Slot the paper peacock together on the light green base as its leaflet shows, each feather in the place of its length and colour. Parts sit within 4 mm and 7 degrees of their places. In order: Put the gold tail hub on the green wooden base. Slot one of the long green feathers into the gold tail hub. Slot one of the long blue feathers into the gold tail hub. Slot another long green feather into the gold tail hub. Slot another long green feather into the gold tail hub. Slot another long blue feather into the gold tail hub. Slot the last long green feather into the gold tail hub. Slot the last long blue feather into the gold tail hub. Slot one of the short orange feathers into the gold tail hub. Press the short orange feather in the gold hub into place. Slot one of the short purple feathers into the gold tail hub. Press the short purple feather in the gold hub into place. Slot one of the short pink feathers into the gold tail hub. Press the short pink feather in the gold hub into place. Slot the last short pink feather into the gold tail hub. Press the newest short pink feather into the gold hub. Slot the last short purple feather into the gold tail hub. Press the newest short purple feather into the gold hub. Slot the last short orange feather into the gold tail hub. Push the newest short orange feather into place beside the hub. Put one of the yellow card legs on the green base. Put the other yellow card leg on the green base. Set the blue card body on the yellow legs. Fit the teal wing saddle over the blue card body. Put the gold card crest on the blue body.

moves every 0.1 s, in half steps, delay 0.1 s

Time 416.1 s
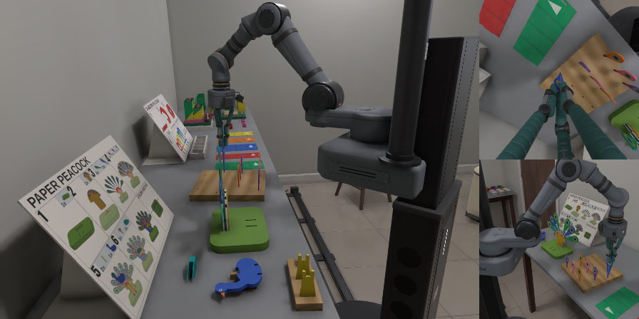C519 R482585550496600501599504490008e528481523

R501448462500498500500
R502452426
R504458400502496499500
R510464390499496498500
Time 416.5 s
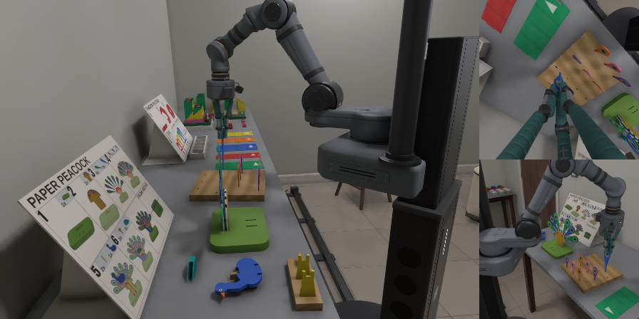C519 R482575542496600501600504491008e532477517

R513466387499496498500e525478427
R513468387499496498500
R514468385499496496500
R515468386499494496500
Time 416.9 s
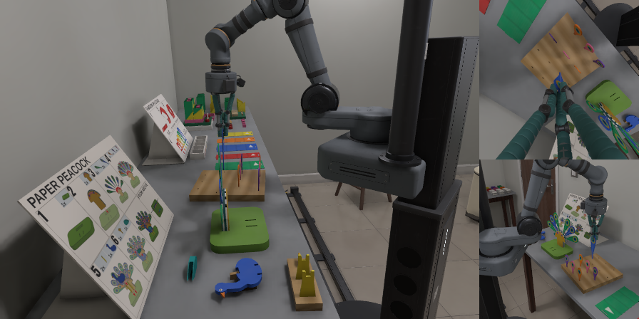C519 R484567518496600501600504495008e539471501

R515468388
R515470386497496499500
R515470386497496499500
R515468386499496496500
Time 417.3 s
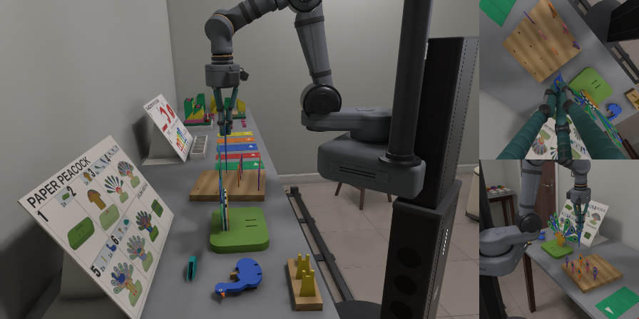C519 R487560493497600501600503498008e546469489

R513468387499494496500
R511468388
R507466389497496499500
R498464394497494499500
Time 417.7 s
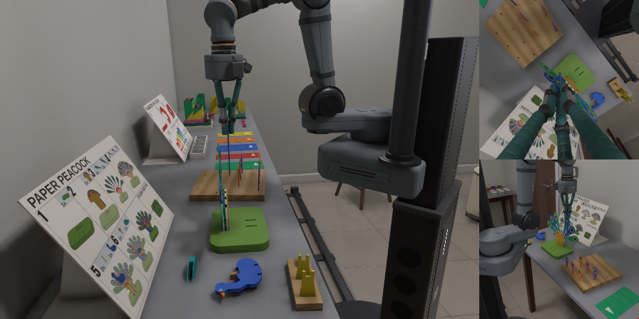C519 R490553468499600501600501501008e548468479

R478470417499494498500
R459480444499496498500
R464504472497496499500
R481526491
